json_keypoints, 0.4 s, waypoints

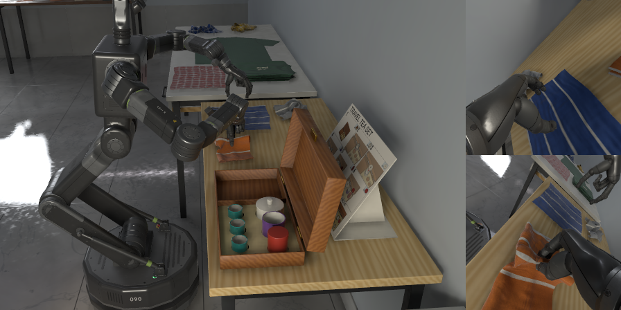R 419 -60 37, 0 1 -100, 1 100 1, 0, tips 14 33 124, 24 47 125, 6 49 125, -10 43 56, -22 42 51. L 467 228 132, 0 0 -100, -99 17 0, 68, tips 15 -5 125, 24 -88 126, 6 -88 125, -10 -40 66, -21 -39 60. Base. Camera 316 -1826 870, 5 89 -45, 100 -7 -1
{"right": {"points": [419.2, -61.0, 157.1, 419.3, -70.3, 37.1, 419.6, -50.3, 37.2], "thumb": [14.2, 33.4, 124.4], "index": [23.6, 47.0, 124.7], "middle": [6.2, 48.5, 125.1], "ring": [-10.0, 42.7, 55.8], "little": [-21.8, 41.9, 51.1]}, "left": {"points": [466.6, 227.4, 252.1, 423.2, 235.4, 132.1, 510.3, 220.4, 132.2], "thumb": [14.7, -5.0, 124.6], "index": [23.7, -88.5, 125.6], "middle": [6.4, -88.3, 125.4], "ring": [-9.7, -40.0, 65.9], "little": [-21.0, -39.5, 59.7]}, "base": [0.0, 0.0, 0.000]}

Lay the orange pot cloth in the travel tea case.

{"right": {"points": [418.7, -60.7, 249.7, 418.6, -70.0, 129.6, 418.9, -50.0, 129.8], "thumb": [20.3, 76.4, 101.4], "index": [16.2, 28.2, 114.6], "middle": [3.2, 29.5, 112.6], "ring": [-10.0, 42.5, 55.8], "little": [-21.3, 41.2, 51.5]}, "left": {"points": [466.5, 227.5, 251.9, 423.0, 235.6, 131.8, 510.5, 220.5, 131.9], "thumb": [14.8, -4.7, 124.6], "index": [23.7, -88.7, 125.6], "middle": [6.4, -88.5, 125.4], "little": [-20.8, -39.5, 59.8]}, "base": [0.0, -0.2, 0.000]}
